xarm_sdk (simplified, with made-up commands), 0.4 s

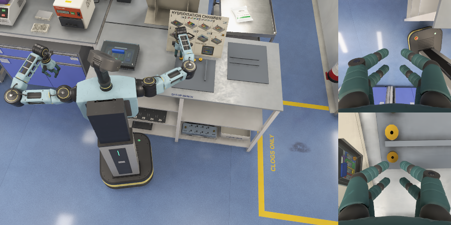R 495 -481 68, 0 0 -100, -97 26 0, 19, tips 19 -18 131, 19 17 131, -19 18 131, -19 -17 131. L 337 370 161, 0 0 -100, -26 -97 0, 21, tips 19 19 131, 19 -19 131, -19 -19 131, -19 18 131. Base. Camera -847 -199 1660, 48 -8 -88, -12 -99 3
right.set_servo_cartesian([495.1, -480.9, 67.6, 180.0, -0.1, -104.9])
right.set_gripper_position(143)
right.move_thumb(18.5, -17.6, 131.0)
right.move_index(18.6, 17.4, 131.0)
right.move_middle(-18.6, 17.6, 131.0)
right.move_ring(-18.6, -17.4, 131.1)
left.set_servo_cartesian([336.6, 370.2, 160.6, 179.8, 0.1, -15.0])
left.set_gripper_position(162)
left.move_thumb(18.6, 18.9, 131.0)
left.move_index(18.6, -18.5, 130.8)
left.move_middle(-18.6, -19.1, 131.2)
left.move_ring(-18.6, 18.5, 131.2)
base.move(0.0, 0.0, 0.0)

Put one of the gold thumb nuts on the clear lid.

right.set_servo_cartesian([499.0, -483.2, 40.2, 180.0, -0.1, -104.9])
right.set_gripper_position(144)
right.move_thumb(18.5, -17.8, 131.0)
right.move_index(18.6, 17.7, 130.6)
right.move_middle(-18.6, 17.9, 130.6)
right.move_ring(-18.6, -17.3, 130.8)
left.set_servo_cartesian([336.6, 370.0, 160.7, 179.9, 0.1, -15.0])
left.move_thumb(18.6, 19.1, 131.0)
left.move_index(18.6, -18.8, 131.6)
left.move_middle(-18.6, -18.9, 131.4)
left.move_ring(-18.6, 18.8, 131.3)
